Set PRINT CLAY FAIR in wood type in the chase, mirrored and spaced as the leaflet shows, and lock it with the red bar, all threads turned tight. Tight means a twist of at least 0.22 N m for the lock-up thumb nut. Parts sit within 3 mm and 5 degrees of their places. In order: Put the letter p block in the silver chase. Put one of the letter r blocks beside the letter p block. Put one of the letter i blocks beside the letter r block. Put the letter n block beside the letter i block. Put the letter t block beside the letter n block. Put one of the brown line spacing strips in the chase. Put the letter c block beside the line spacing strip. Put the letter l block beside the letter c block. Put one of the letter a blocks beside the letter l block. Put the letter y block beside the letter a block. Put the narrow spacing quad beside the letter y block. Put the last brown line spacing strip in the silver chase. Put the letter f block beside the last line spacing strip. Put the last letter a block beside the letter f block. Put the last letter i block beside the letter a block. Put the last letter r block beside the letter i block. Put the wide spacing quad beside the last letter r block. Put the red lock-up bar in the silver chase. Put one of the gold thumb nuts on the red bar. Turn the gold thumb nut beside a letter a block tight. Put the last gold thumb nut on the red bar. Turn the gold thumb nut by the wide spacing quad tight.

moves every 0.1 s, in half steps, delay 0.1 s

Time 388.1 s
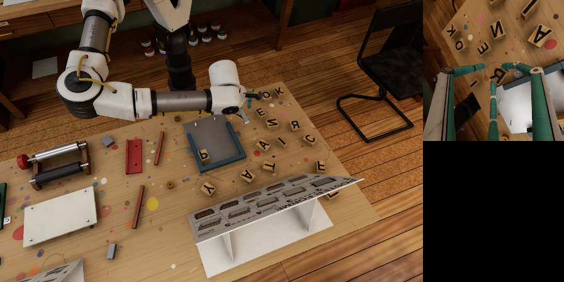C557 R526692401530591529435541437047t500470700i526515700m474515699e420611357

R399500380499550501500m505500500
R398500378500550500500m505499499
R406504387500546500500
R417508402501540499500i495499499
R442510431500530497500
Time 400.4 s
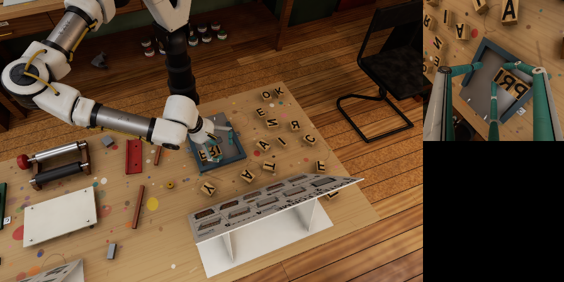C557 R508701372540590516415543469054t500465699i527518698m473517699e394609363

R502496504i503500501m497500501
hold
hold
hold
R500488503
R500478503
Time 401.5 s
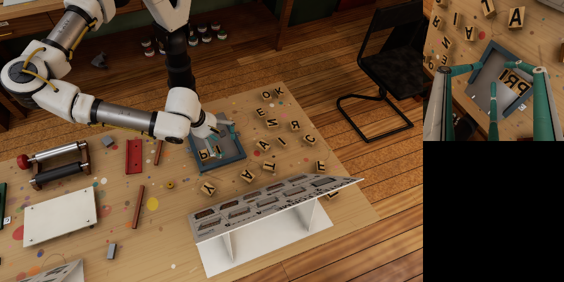C557 R511694374538591518418542461058t500464699i531518699m469518699e398608361

R601494562492430509500e644510471
R612496573492418509500e668514477
R617498577495414509500e678514490
R618496576497412506500
R618496576502410504500
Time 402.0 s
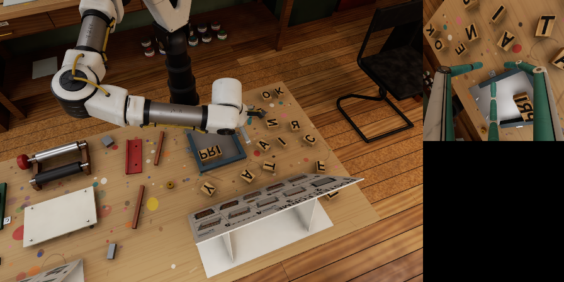C557 R532694388519594529448535422058t500464699i531518699m469518699e431611357

R618496573506410500500
R614498572508412497500
R604500565511422497500
R586500554513434495500
R559500539510454495500
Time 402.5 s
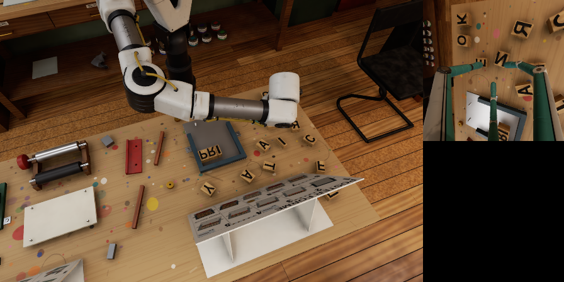C557 R553694402498591541500541409059t500464699i531518699m469518699e466615366

R533500523506472497500
R513498512
hold
hold
hold
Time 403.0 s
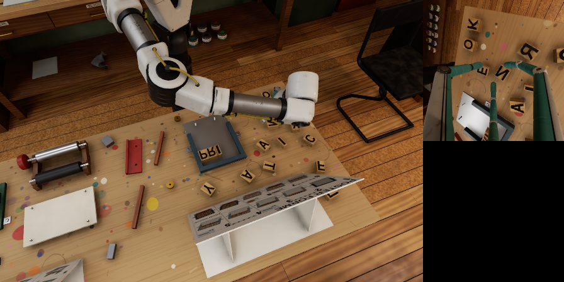C557 R557694405494590543512543411059t500464699i531518699m469518699e473616370

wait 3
R500506503499498499500
R499516504499496499500
R497532506
R497542506499496499500
R499542504
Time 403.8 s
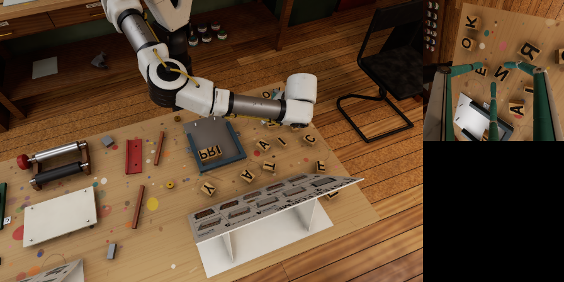C557 R557698405494591542514542410059t500464699i531518699m469518699e473618370

R497532503t500503500i498499500m502499500
R499520501t500505499i494497499m506497499
Rt500514497i483490496m517490496
R501502499t500502500i498499500m502499500
Rt500504499i492496498m508496498
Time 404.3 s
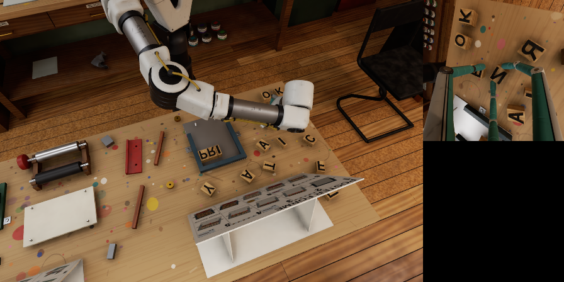C557 R557703405494591542515542410042t500474698i526512698m474512698e473620371

Rt500496502i500503501m500503501
hold
R500498503i499503501m501503501
hold
R500496503i498501501
R500490503
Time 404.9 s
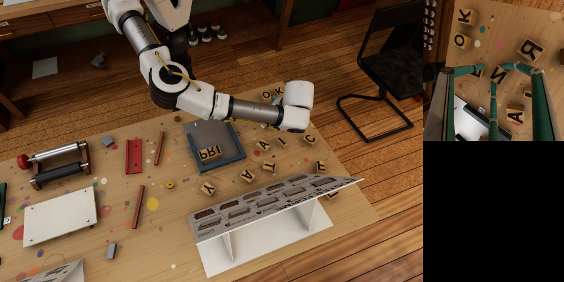C557 R557703405494591542515542410048t500470700i527516700m473516700e473620371

R500468503i498500500m502500500
R500448503m503500500
R500440503i497499499m503499500
R497448503
R500466503i497498499
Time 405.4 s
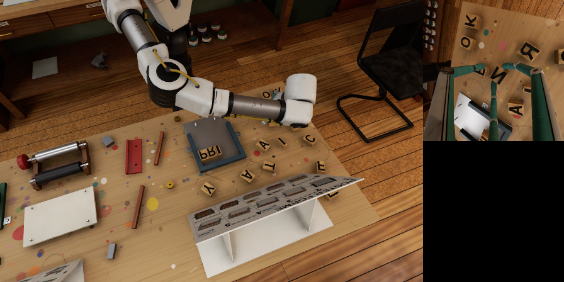C557 R557695404494591541515542410048t500470700i526516700m473516700e473617370

R500480503m503499499
R500490503
Ri497499499m504498499
hold
hold
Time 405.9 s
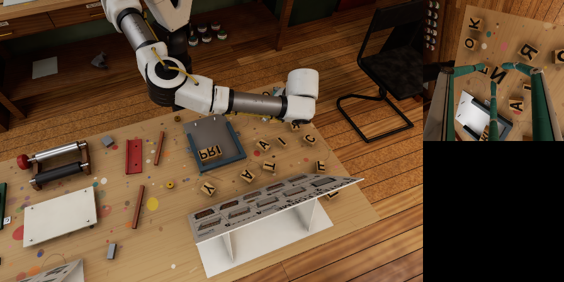C557 R557692404494591542515542410047t500470700i526515700m474515700e473615370

Rm504499499
R496498502499502501500
R491496497499506501500
R474496489494520503500i496500499
R454496476490540502500
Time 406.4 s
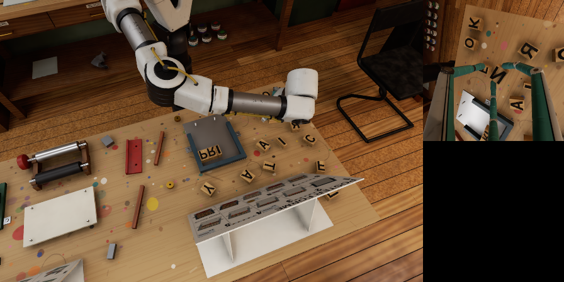C557 R556692404495591541511541410047t500470700i526515700m474515700e471615369

R430496461487562502500e385476447
R408496449484580502500e356474443
R395496439489592500500i495499499e332474448
R389498437493596499500m504500499
R388498432497598497500
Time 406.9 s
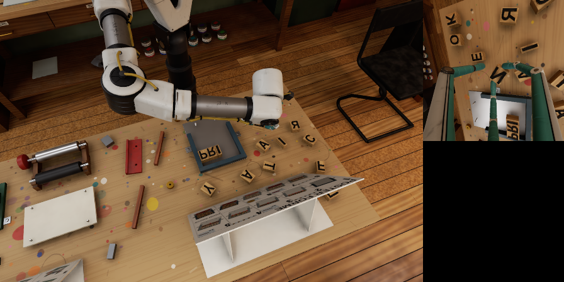C557 R539692392514594530462533414047t500470700i526515699m474515700e442610358

R388498432503598494500
R391500435505596491500m505499499
R396504438508590491500
R412506447508574491500
R435508461508554491500
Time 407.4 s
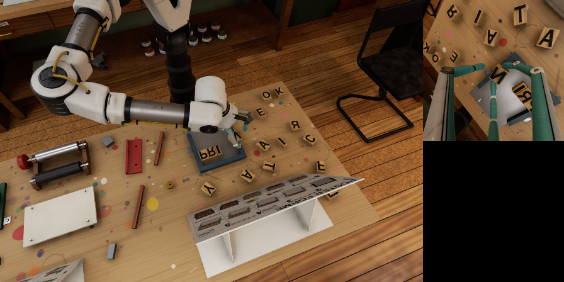C557 R519693378535592517420539455047t500470700i526515699m474515699e407608359

R460508476506534494500
Ri495499500
hold
hold
Ri494499499
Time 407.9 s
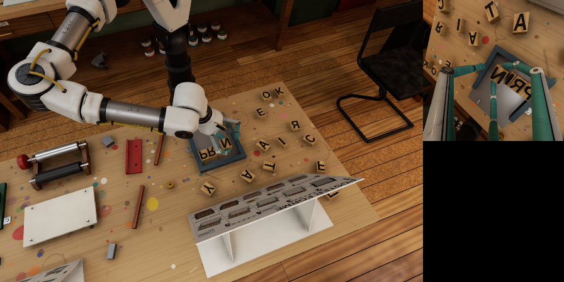C557 R514694374540591514415542468047t500470700i526515700m474515699e399608361

hold
hold
Rm506499499
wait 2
R499500501501502501500i494499498
R499504501
R497512503501504501500
R497520503
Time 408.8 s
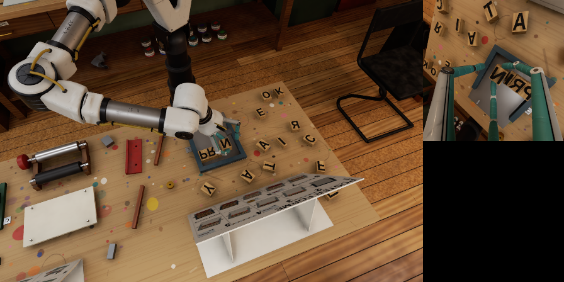C557 R514695374539591514414542470047t500470700i526515699m474515699e399608361

R497524503
R499528501
R499526501500500500500
R496522502
hold
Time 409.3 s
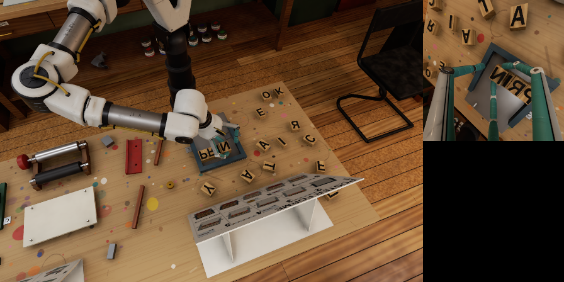C557 R513701374539591514414542470047t500470700i526515699m474515699e400610361

R499506504t500497500i497501499m504501499e497496500
R504500504t500495500i500503500m500502500
R507496504i501503500m500503500
R507494504i501503500m499502500
Ri502502500m499501500
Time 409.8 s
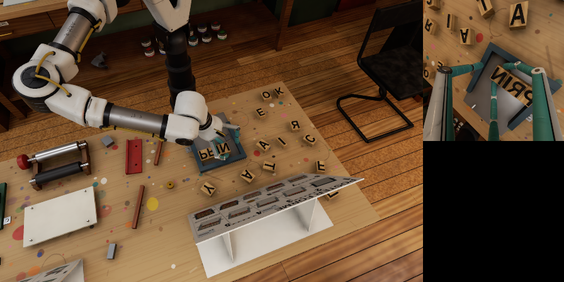C557 R514701374539591514414542470053t500465700i527518699m473518700e401610361

Ri502501500m498501499
Ri502499500m497500500
Ri502499500
hold
R499492504
R499484504
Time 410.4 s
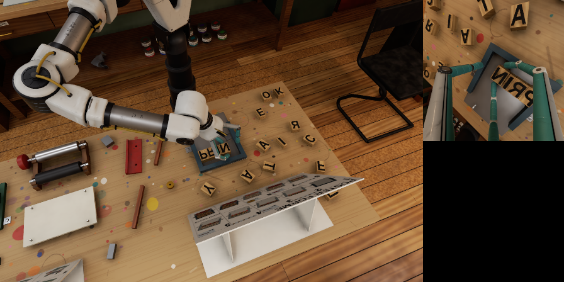C557 R514701374539591514414542470057t500465700i530518699m470518699e401609361

R500470503
R504458501500498500500
R518456495499490501500t500499500i501500500m499500500
R536466488499476504500
R560480477497460506500t500499500
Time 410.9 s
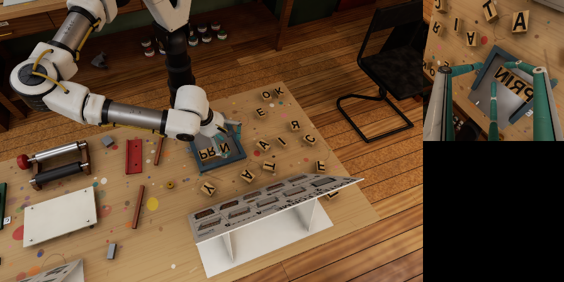C557 R516694373538591516415541466058t500465700i531518699m469518699e403608360

R584490467497444506500
R599494459497432503500
R609496455499426501500
R610498453500422500500
R609498452501422499500
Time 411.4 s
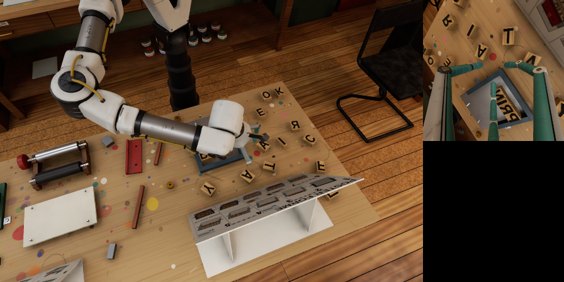C557 R536694364523592531442539428058t500464700i531518699m469518699e430612357

R601498455504428496500
R587498461503438494500
R563498471503454494500
R538498483501472496500
R517498494500486497500
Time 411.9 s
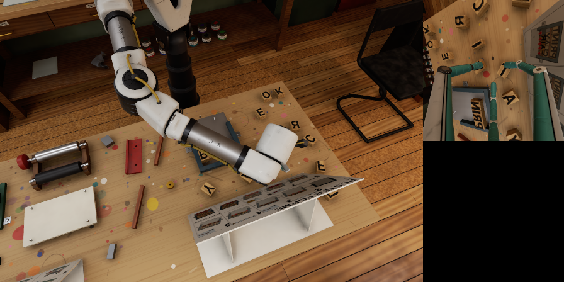C557 R550694358513591540471542414058t500464700i531518699m469518699e459615363

hold
hold
hold
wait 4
R499504504
R499514504500498500500
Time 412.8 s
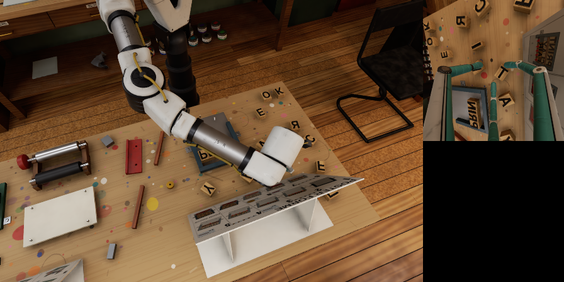C557 R551694357512591540473542413058t500464700i531518699m469518699e460615364

R497530506
R499540507
R500538506
R499530504t500503500i498499500m502499500
R499518501t500505499i495497499m506497499
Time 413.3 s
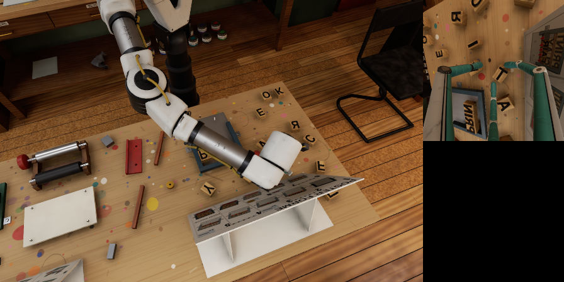C557 R550701358512591541474543413058t500464700i531518699m469518699e462619365

Rt500513497i484491496m516490496
R499502501t500502500i498499500m502499500
Rt500505500i492496499m508496499
R499498501t500509498i484493496m516493496
Rt500512497i483492495m518492495
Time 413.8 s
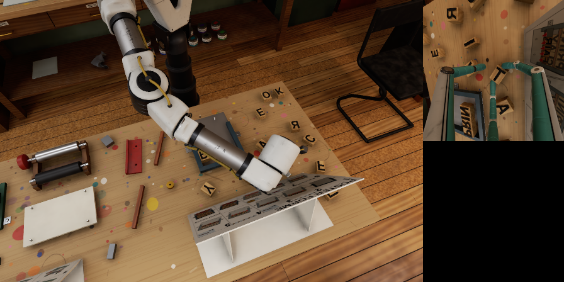C557 R550703358512591541474542413042t500474698i526513699m475512699e462619365

Rt500493502i500504501m500504501
Rm499507501
R500494503i500507502m499508501
R500488503t500498500i499504501
R500468503i498502501
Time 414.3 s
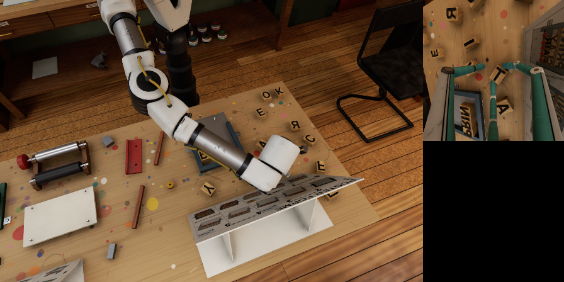C557 R550702357512591541474542413049t500470700i527516700m473516700e462619365

R500448503i498500500m502501500
R499440504m502500500
R499448504i498498499m502499500
R499464504m502498500
R500478503i497498499m502497500
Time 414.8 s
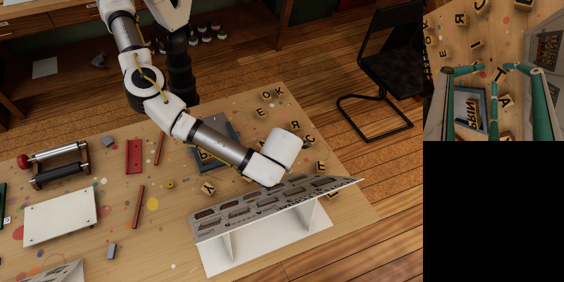C557 R550693357512591540474542413049t500470699i526516700m473517700e460615364

Rm503497500
Ri497498499
hold
Rm503499499
Rm504499499
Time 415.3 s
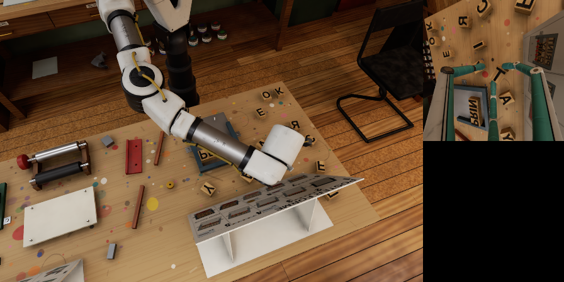C557 R550692357512591541474542413047t500470699i526515700m473515700e460614364

hold
Ri497499499m504499499
R494496506500504500500
R488496513497510500500e473492488
R470496523496526502500
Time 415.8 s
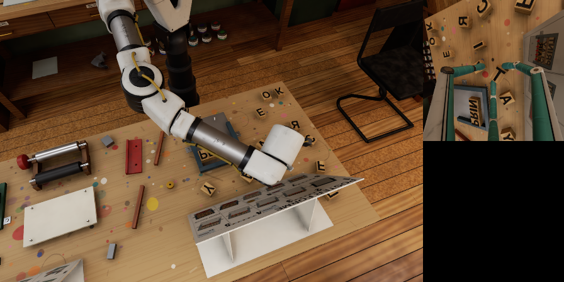C557 R550692358513591540472542414047t500470699i526514699m474514700e458614363

R451494537494542503500i496500499
R431494550494560503500m504500498
R417494562494572503500
R408496568497578500500
R409498570500580497500
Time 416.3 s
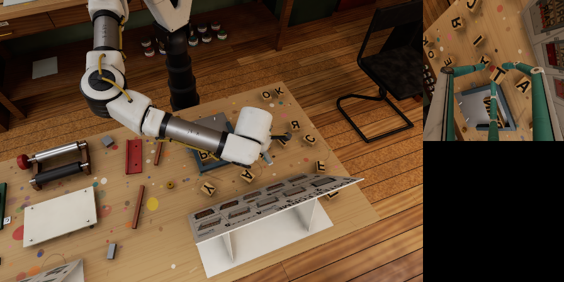C557 R537692366525593528440537429047t500470699i526515699m474515699e432610357

R411502567504578496500i495499500m504499500
R417504562506572494500
R435506548506556494500
R456508535506540494500
R477506522i495500499
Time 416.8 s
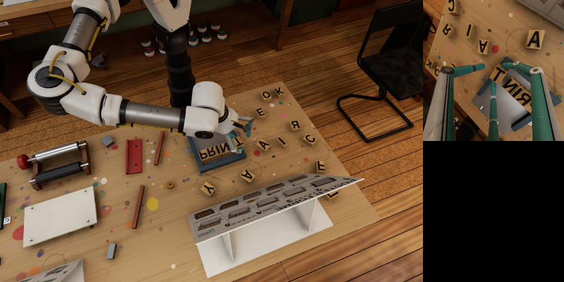C557 R523693376539591515416542464047t500470699i526515700m474515699e409608359

R489504512503510500500
Rm505499500
hold
hold
hold
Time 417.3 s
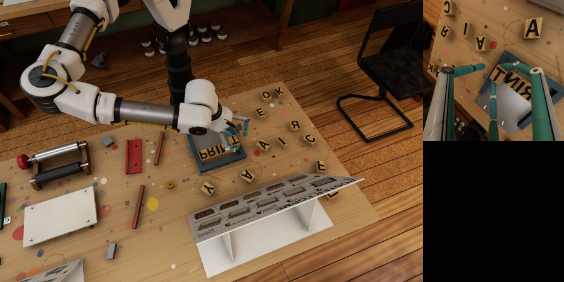C557 R522694377540591515415542469047t500470699i526515700m474515700e407608359

hold
R500502503503500500500
R499508501m506499498
R497512500506502500500i495499498
R497514500
R496510499
R494504500
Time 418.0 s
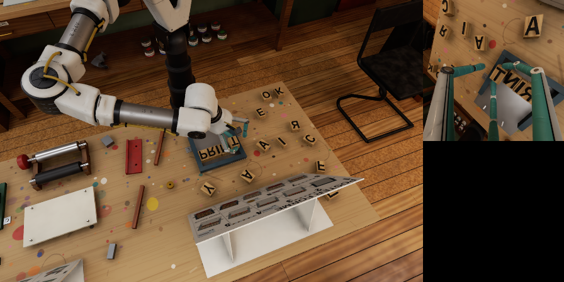C557 R521696377540590517415543470046t500470699i526515699m474514699e406610359

R494500500
R496500502
R499506501i494498499
R500510503m506500499
R500518503
